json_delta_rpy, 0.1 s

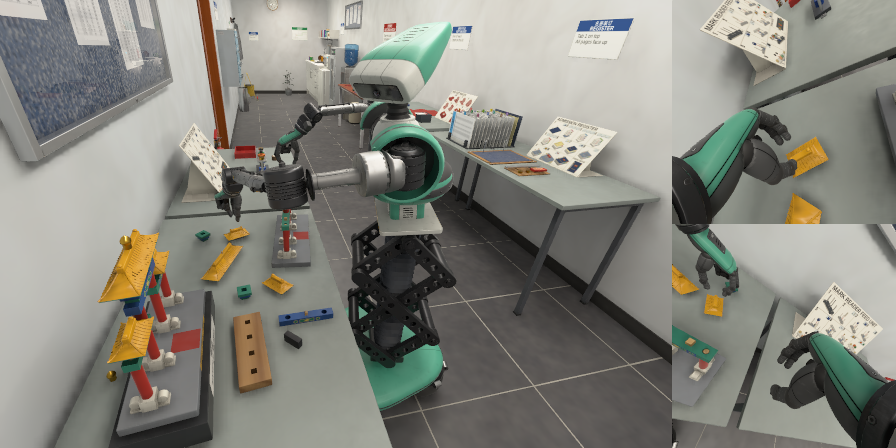R 422 -296 224, 0 0 -100, 100 9 0, 34, tips 15 22 125, 24 72 125, 7 71 125, -10 40 66, -21 39 59. L 582 -46 97, -1 0 -100, -62 79 0, 31, tips 15 -24 124, 24 -70 125, 6 -70 125, -10 -40 66, -22 -39 60. Base. Camera 191 985 672, 2 -87 -50, -100 -4 3

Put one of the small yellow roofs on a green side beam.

{"right": {"grip": 0.35}, "left": {"position": {"x": 0.7, "y": 0.2, "z": -5.5}}}
